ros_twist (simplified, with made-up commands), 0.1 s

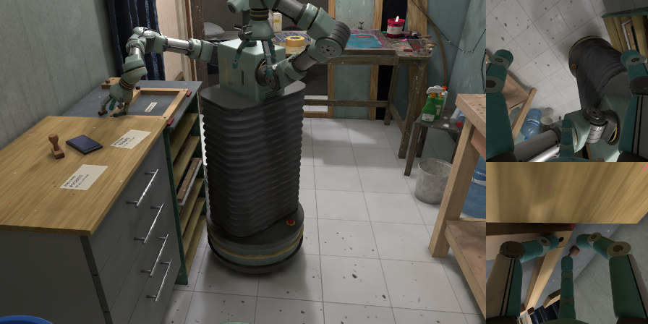R 617 -183 969, 35 -50 -79, 45 -65 62, 29, tips 0 -21 145, 20 11 146, -20 12 146. L 273 360 1210, 0 0 -100, 68 -74 0, 142, tips 0 82 147, 71 -41 147, -71 -41 147. Base. Camera 1113 1346 1599, -53 -68 -51, -78 62 -2

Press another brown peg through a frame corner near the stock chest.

right_twist: {linear: {x: 0.000, y: 0.000, z: 0.000}, angular: {x: 0.00, y: 0.00, z: 0.00}}
right_gripper: {position: 0.043}
right_thumb: {thumb_x: 0.000, thumb_y: 0.000, thumb_z: 0.000}
right_index: {index_x: 0.000, index_y: 0.000, index_z: 0.000}
right_middle: {middle_x: 0.000, middle_y: 0.000, middle_z: 0.000}
left_twist: {linear: {x: 0.000, y: 0.000, z: 0.000}, angular: {x: 0.00, y: 0.00, z: 0.00}}
left_gripper: {position: 0.142}
left_thumb: {thumb_x: 0.000, thumb_y: 0.000, thumb_z: 0.000}
left_index: {index_x: 0.000, index_y: 0.000, index_z: 0.000}
left_middle: {middle_x: 0.000, middle_y: 0.000, middle_z: 0.000}
cmd_vel: {linear: {x: 0.000, y: 0.000}, angular: {z: 0.00}}
